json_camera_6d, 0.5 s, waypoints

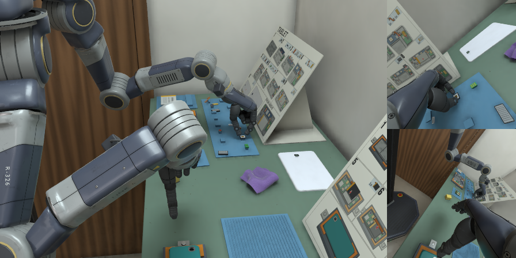R -39 121 761, 2 85 52, -5 -52 85, 96, tips 15 -12 123, 21 106 124, 4 106 125, -13 107 122, -28 104 102. L 149 6 1169, 2 90 44, -100 6 -6, 1, tips 15 -35 125, 16 -59 125, 6 -44 74, -10 -40 66, -21 -39 60. Base. Camera 559, -3 -90 -44
{"right": {"position": [-0.039, 0.121, 0.761], "rotation": [-0.999, 0.044, -0.030, -0.049, -0.517, 0.855], "gripper": 0.096, "thumb": [0.015, -0.012, 0.123], "index": [0.021, 0.106, 0.124], "middle": [0.004, 0.106, 0.125], "ring": [-0.013, 0.107, 0.122], "little": [-0.028, 0.104, 0.102]}, "left": {"position": [0.149, 0.006, 1.169], "rotation": [0.082, 0.438, -0.895, -0.996, 0.058, -0.063], "gripper": 0.001, "thumb": [0.015, -0.035, 0.125], "index": [0.016, -0.059, 0.125], "middle": [0.006, -0.044, 0.074], "ring": [-0.010, -0.040, 0.066], "little": [-0.021, -0.039, 0.060]}, "base": [0.000, 0.000, 0.000]}

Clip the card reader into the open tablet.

{"right": {"position": [-0.039, 0.122, 0.761], "rotation": [-0.999, 0.045, -0.030, -0.049, -0.518, 0.854], "gripper": 0.096, "thumb": [0.015, -0.012, 0.123], "index": [0.021, 0.106, 0.124], "middle": [0.004, 0.106, 0.125], "ring": [-0.013, 0.107, 0.122], "little": [-0.028, 0.104, 0.102]}, "left": {"position": [0.150, 0.013, 1.172], "rotation": [0.082, 0.438, -0.895, -0.996, 0.060, -0.062], "gripper": 0.000, "thumb": [0.015, -0.042, 0.125], "index": [0.016, -0.056, 0.126], "middle": [0.006, -0.044, 0.074], "ring": [-0.010, -0.040, 0.067], "little": [-0.021, -0.039, 0.060]}, "base": [0.000, 0.000, 0.000]}
